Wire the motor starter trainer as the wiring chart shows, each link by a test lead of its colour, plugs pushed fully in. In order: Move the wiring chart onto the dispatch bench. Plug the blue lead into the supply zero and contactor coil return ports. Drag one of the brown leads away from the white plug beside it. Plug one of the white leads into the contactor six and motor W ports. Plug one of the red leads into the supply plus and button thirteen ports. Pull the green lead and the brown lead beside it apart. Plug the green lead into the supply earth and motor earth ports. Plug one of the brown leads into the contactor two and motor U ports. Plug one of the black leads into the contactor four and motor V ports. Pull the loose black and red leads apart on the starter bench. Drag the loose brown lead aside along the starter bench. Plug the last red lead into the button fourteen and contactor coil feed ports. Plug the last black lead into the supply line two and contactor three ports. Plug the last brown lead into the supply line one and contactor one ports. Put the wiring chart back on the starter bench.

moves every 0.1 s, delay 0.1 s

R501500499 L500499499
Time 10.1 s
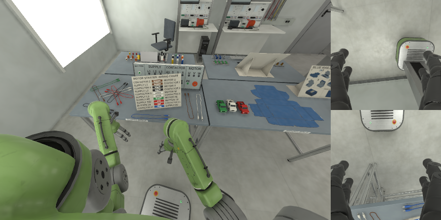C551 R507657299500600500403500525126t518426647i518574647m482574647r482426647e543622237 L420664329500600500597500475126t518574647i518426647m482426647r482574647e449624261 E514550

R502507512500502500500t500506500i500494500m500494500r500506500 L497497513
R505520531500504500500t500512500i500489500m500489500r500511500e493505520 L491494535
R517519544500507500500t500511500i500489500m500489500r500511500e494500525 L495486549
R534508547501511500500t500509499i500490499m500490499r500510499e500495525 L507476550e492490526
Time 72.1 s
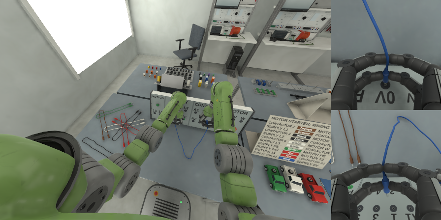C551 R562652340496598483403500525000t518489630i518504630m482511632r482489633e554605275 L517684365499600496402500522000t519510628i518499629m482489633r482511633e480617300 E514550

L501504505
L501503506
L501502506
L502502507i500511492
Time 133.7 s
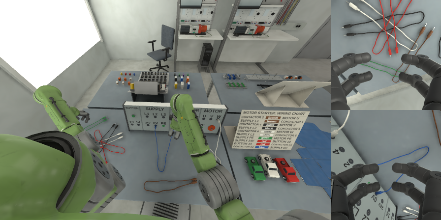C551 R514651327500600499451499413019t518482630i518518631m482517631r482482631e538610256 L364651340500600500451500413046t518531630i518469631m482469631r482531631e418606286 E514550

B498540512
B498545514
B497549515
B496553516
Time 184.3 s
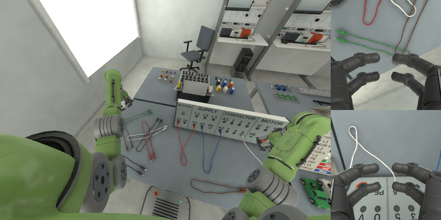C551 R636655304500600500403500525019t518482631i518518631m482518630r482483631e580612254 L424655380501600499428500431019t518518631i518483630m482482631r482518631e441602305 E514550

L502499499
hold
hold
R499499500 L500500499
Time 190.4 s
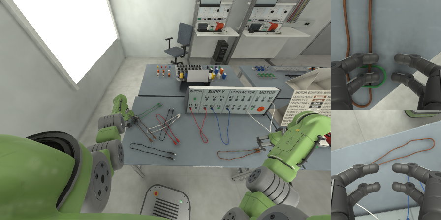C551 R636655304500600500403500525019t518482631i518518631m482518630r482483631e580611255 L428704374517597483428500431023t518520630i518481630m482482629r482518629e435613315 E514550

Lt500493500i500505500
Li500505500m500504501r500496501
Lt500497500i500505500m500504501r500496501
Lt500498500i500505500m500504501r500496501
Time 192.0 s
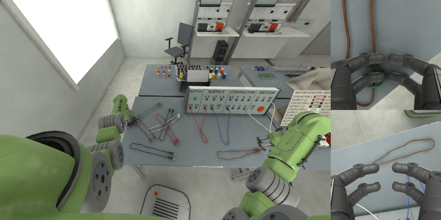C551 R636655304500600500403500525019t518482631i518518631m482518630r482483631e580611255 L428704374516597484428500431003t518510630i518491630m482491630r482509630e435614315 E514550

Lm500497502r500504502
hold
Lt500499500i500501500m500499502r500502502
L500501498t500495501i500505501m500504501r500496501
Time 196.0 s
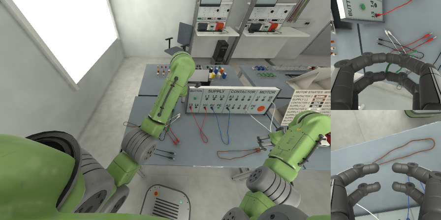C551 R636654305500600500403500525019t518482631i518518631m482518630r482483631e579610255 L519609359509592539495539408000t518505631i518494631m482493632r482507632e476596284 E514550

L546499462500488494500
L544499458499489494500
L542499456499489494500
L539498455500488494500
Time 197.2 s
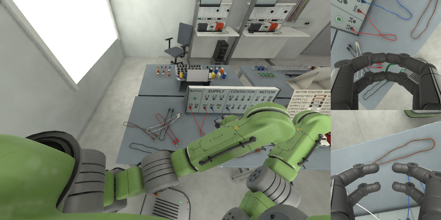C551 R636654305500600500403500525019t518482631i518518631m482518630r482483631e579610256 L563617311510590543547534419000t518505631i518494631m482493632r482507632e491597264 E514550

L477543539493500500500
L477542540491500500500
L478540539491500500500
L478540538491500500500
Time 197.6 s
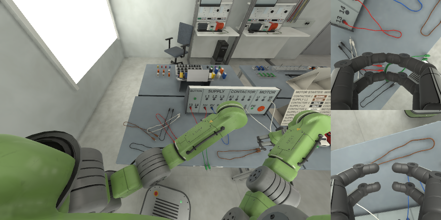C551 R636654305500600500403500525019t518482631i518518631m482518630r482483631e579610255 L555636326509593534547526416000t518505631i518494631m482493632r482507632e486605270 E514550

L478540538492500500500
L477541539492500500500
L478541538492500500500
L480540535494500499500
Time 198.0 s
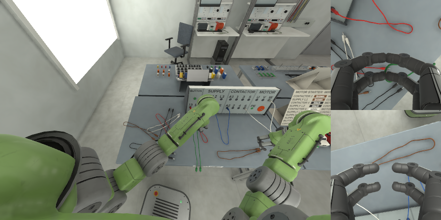C551 R636654305500600500403500525019t518482631i518518631m482518630r482483631e579610255 L546653342509597522547515413000t518505631i518494631m482493632r482507632e483609279 E514550

L482538531497501497500
L483536528499501496500
L484536526500500496500
L488525518
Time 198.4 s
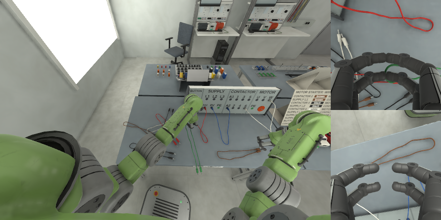C551 R636654304500600500403500525019t518482631i518518631m482518630r482483631e579610255 L539670356512598514547507412000t518505631i518494631m482494632r482507632e482614287 E514550

L494510507
hold
hold
hold
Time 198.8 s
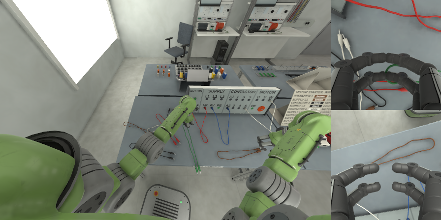C551 R636654304500600500403500525019t518482631i518518631m482518630r482483631e579610255 L536677361514598514547506412000t518505631i518494631m482494632r482507632e481616290 E514550

L499500499
hold
L495509507499500499500
L489524517499500497500
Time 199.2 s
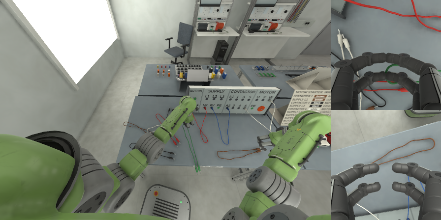C551 R636654305500600500403500525019t518482631i518518631m482518630r482483631e579610255 L536677361514598515547507412000t518505631i518494631m482494632r482507632e481616290 E514550

L485535525499500496500
L484538527499501496500
L484537527499501496500
L484537527500500496500
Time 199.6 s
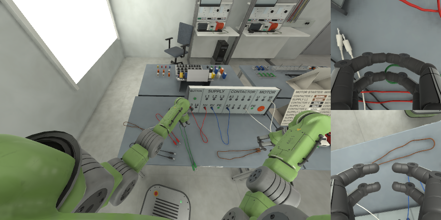C551 R636654305500600500403500525019t518482631i518518631m482518630r482483631e579610255 L532690370518598512547502412000t518505631i518494631m482494632r482507632e480618297 E514550

L488527520
L493512509
hold
hold
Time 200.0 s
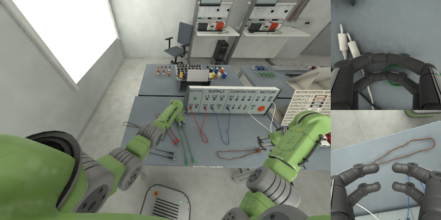C551 R636654304500600500403500525019t518482631i518518631m482518630r482483631e579610254 L527701377521597511547500412000t518505631i518494631m482494632r482507632e480618304 E514550

L499499498500500500500
L499499499
hold
hold
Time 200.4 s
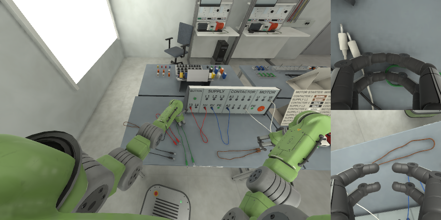C551 R636654304500600500403500525019t518482631i518518631m482518630r482483631e579610255 L527701378521597511547500412000t518505631i518494631m482494632r482507632e480618305 E514550

hold
hold
hold
hold
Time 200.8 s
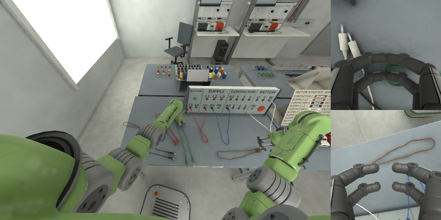C551 R636654304500600500403500525019t518482631i518518631m482518630r482483631e579610255 L527701377521597511547500412000t518505631i518494631m482494632r482507632e480618304 E514550

hold
hold
hold
R484499505500484500500t500496500i500504500m500504500r500495500 Lt500491493i500515490m500515489r500485489
R470498511500469500500t500490500i500510499m500510500r500490500 Lt500500497i500504495m500505494r500495494
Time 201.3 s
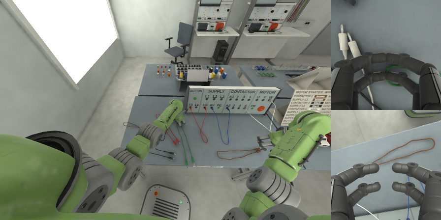C551 R636654304500600500403500524019t518482631i518518631m482518630r482483631e579610255 L527701377521597511547500412000t518505631i518494631m482494632r482507632e480618304 E514550

R462498514500462500500t500487500i500513500m500512500r500487500 Lt500513499i500489498m500490498r500510498
R462498514500461500500t500491500 L498497499t500519501i500481499m500482499r500517499
R462499514500461500500i500505500r500495500 L499487499i500482501m500482501r500518501
R464499514500462500500t500499499e486504501 L499476499m500489501r500510501
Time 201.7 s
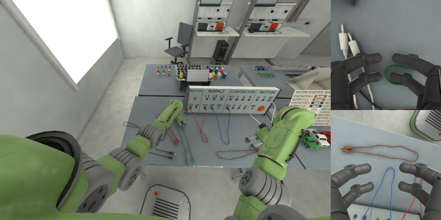C551 R621653311500600500405500469045t518469631i518530631m482530631r482470631e572609254 L527701377521597511547500412022t518520631i518482630m482482630r482518630e480618304 E514550

R464499514500462501500e488507503 L497470497500499500500m500496500e499497499
R464499513500462501500e488507503 L493469493499497500500e495497492
R463499513500462501500 L483463483496488501500t500500499
R463498514500462500500e489503504 L473457472492477503500e493497489
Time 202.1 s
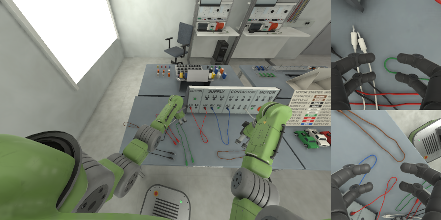C551 R606654317500600500436500423046t518469630i518531631m482531631r482469631e566612254 L525689376520597512550500414033t518525632i518475630m482475630r482525631e478618301 E514550

R463498513500462500500 L467456466490472505500
R463498514500462500500 L465456464491471505500
R463499514500462501500 L464457464492471506500
R464499514501462501500e491506508 L465457464492471506500
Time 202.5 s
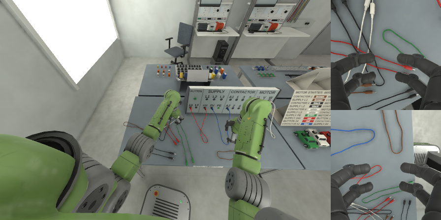C551 R591653323501600500486500401046t518469630i518531631m482531631r482469631e561611255 L512670362511599507580495440033t518524631i518475630m482475630r482525631e472616290 E514550

R464499514501462501500 L465458464492470507500
R464499514500462500500 L467461466493472507500e490485483
R464498514500462500500e490498508 L479475479495482505500e495494493
R464498514501462501500e491500510 L491491492
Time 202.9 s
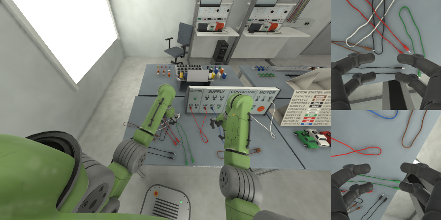C551 R576653330501600499541499409046t518469630i518531631m482531631r482469631e557611258 L499653348502600502597499476033t518524631i518475630m482475630r482525631e466608280 E514550

R465499515501462501500
R467500514500464500500
R479499507500477500500
R492498501 L500499498
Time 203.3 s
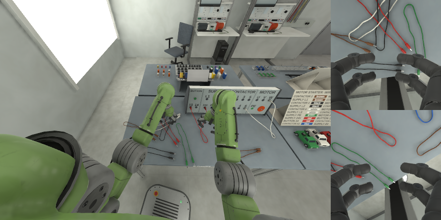C551 R562653336501600499581499442046t518469630i518531631m482531631r482469631e552610261 L498652348501600500598499478033t518524631i518475630m482475630r482525631e465607279 E514550

R499499498
hold
hold
hold
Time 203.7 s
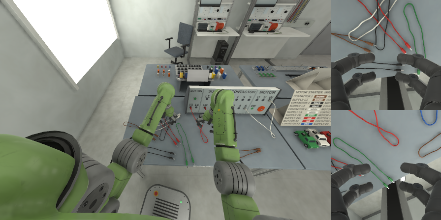C551 R561652336500600500583500444046t518469630i518531631m482531631r482469631e552610262 L498652348500600500598500478033t518524631i518475630m482475630r482525631e465607280 E514550

R486499505500485500500 L500500499
R471499511500469500500 L500500498500500501500
R463498514500462500500 L500500498
R465499513500464500500
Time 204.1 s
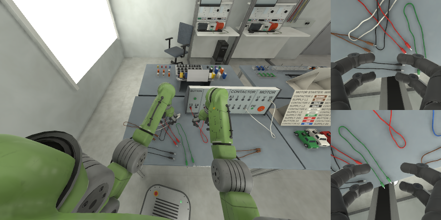C551 R554652339500600500595500469046t518469630i518531631m482531631r482469631e550608263 L498652347500600500598500478033t518524631i518475630m482475630r482525631e465607279 E514550

R478499508501477500500
hold
R500499498501499501500
hold
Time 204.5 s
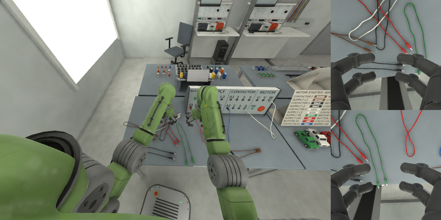C551 R546652342501600500600499496046t518469630i518531631m482531631r482469631e547606266 L498653347500600500598500478033t518524631i518475630m482475630r482525631e466607279 E514550

hold
hold
hold
L499499499
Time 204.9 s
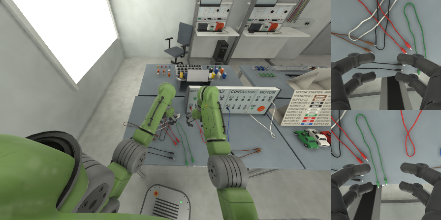C551 R546652342500600500600500496046t518469630i518531631m482531631r482469631e547606266 L498652347500600500598500478033t518524631i518475630m482475630r482525631e466607279 E514550

L499499499
R500499499
hold
hold
B499498501
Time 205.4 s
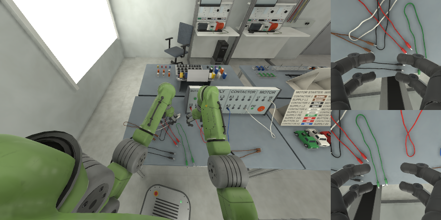C551 R546652342500600500600500496046t518469630i518531631m482531631r482469631e547606266 L498652347500600500598500478033t518524631i518475630m482475630r482525631e466607279 E514550

B495491505
B489480509
B483469514
B478460518
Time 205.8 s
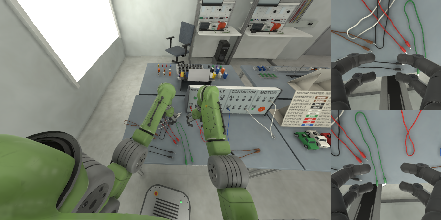C551 R547652341501600500600499496046t518469630i518531631m482531631r482469631e548606265 L499653346500600499598500478033t518524631i518475630m482475630r482525631e467607278 E514550

B474453522
B470446525
B469442527
B468440528
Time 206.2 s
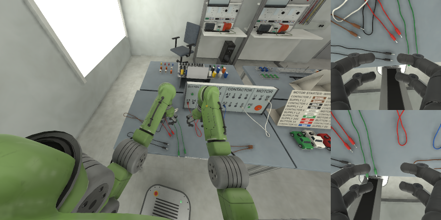C551 R547652342500600500600500496046t518469630i518531631m482531631r482469631e546606268 L498652347500600500598500478033t518524631i518475630m482475630r482525631e464607282 E514550

B468441528
B469443527
B471446525
B475453522
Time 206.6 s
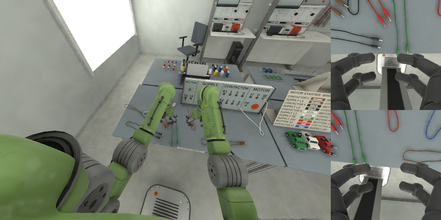C551 R546652342500600500600500496046t518469630i518531631m482531631r482469631e545606269 L498652348500600500598500478033t518524631i518475630m482475630r482525631e464607282 E514550

B478460519
B483470514
B489480509
B495491505
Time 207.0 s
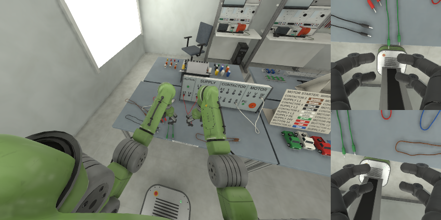C551 R545652343500600501600500496046t518469630i518531631m482531631r482469631e545606269 L497652348499600500598501478033t518524631i518475630m482475630r482525631e463607282 E514550

hold
hold
hold
hold
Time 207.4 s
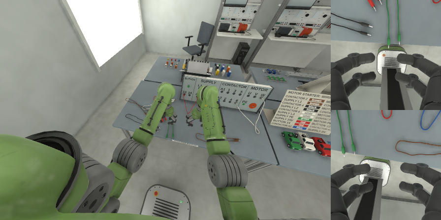C551 R546652342500600500600500496046t518469630i518531631m482531631r482469631e548606266 L498653347500600499598500478033t518524631i518475630m482475630r482525631e466607279 E514550

hold
hold
hold
hold
